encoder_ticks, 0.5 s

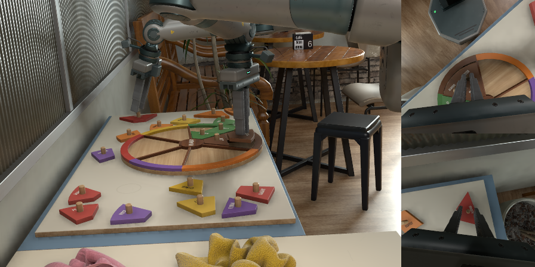R joints 84 29 -87 47 -101 68 21, 877 -356 819, 32 -1 -95, -3 -100 0, 35. L joints 99 2 -107 106 -85 72 -94, 464 -96 829, 0 0 -100, 27 96 0, 11. Torso joints 617. Base. Camera 192 1117 1198, 29 -91 -29, -96 -29 -6
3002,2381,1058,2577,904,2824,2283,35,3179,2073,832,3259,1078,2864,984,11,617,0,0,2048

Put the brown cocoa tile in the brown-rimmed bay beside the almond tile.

2984,2377,1059,2568,902,2804,2283,35,3158,2071,815,3258,1048,2850,991,0,617,0,0,2048
